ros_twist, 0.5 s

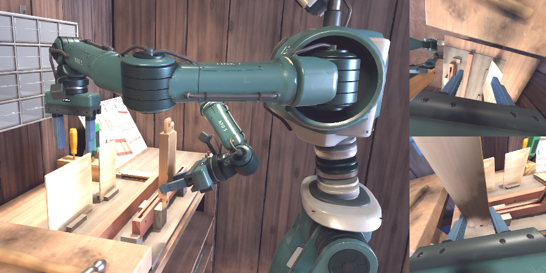R 386 73 940, 91 -1 -42, -1 -100 0, 50. L 579 180 1055, 0 0 -100, 100 0 0, 64. Base. Camera 142 864 1279, 19 -95 -24, -98 -20 5

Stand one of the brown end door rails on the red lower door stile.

right_twist: {linear: {x: 0.000, y: 0.000, z: 0.000}, angular: {x: 0.00, y: 0.00, z: 0.00}}
right_gripper: {position: 0.040}
left_twist: {linear: {x: 0.000, y: 0.000, z: 0.000}, angular: {x: 0.00, y: 0.00, z: 0.00}}
left_gripper: {position: 0.064}
cmd_vel: {linear: {x: 0.000, y: 0.027}, angular: {z: 0.000}}
